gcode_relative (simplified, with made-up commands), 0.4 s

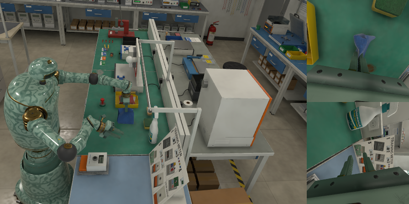R 576 -200 970, 87 0 -50, 50 -2 87, 30. L 630 159 889, 3 -15 -99, -2 -99 15, 4. Base. Camera 533 -1404 2107, 15 80 -58, 99 -12 9

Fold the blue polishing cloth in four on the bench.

T2 G91 G1 X-0.4 Y1.8 Z-0.5 A0.0 B0.0 C0.0 S0.0
